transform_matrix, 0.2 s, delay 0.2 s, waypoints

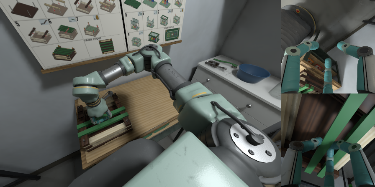R 437 -39 237, 8 -2 -100, -99 12 -8, 15, tips 0 -23 146, 7 10 142, -6 10 142. L 301 403 297, 0 0 -100, 29 96 0, 49, tips 0 33 147, 28 -17 146, -28 -16 147. Base. Head -34 46. Camera 92 -44 715, 57 -40 -72, -57 -82 0
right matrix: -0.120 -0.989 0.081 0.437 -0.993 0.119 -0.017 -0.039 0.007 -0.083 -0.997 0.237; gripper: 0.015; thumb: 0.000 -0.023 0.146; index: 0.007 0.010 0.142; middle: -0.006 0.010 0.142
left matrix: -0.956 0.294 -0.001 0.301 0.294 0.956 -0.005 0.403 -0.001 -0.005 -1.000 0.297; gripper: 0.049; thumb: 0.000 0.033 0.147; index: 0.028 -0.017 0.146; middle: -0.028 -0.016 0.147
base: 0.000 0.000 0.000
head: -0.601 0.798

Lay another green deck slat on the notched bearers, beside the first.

right matrix: -0.118 -0.990 0.080 0.436 -0.993 0.118 -0.016 -0.039 0.006 -0.082 -0.997 0.234; gripper: 0.000; thumb: 0.000 -0.006 0.138; index: 0.001 0.000 0.137; middle: 0.000 -0.001 0.136
left matrix: -0.957 0.291 0.001 0.300 0.291 0.957 -0.003 0.403 -0.001 -0.003 -1.000 0.296; thumb: 0.000 0.034 0.146; index: 0.028 -0.017 0.147; middle: -0.028 -0.017 0.147
head: -0.600 0.797
